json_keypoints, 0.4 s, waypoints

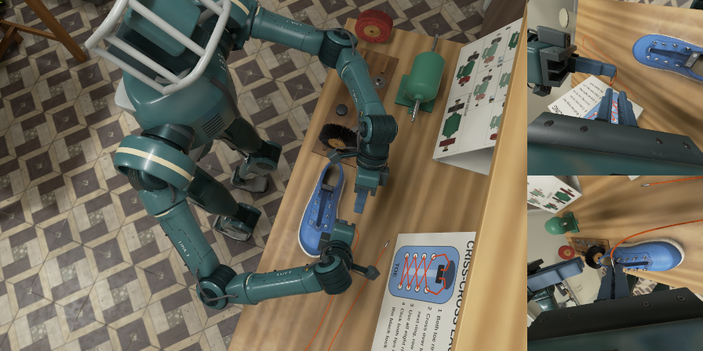R 493 -182 225, -3 66 -75, 1 -75 -66, 3. L 516 -128 260, 5 -60 -79, -7 79 -61, 11. Base. Camera 471 -415 1252, -19 28 -94, 94 32 -10
{"right": {"points": [496.1, -260.9, 315.1, 492.6, -173.0, 232.6, 492.8, -190.3, 217.4]}, "left": {"points": [510.0, -55.8, 355.6, 515.4, -116.1, 250.8, 517.4, -140.6, 269.6]}, "base": [0.0, 0.0, 0.000]}

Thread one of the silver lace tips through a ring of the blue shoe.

{"right": {"points": [494.5, -260.5, 302.0, 487.4, -172.4, 220.2, 488.7, -187.1, 206.7]}, "left": {"points": [510.6, -73.6, 333.2, 516.1, -133.9, 228.5, 518.3, -158.5, 247.3]}, "base": [-0.6, 0.0, 0.000]}
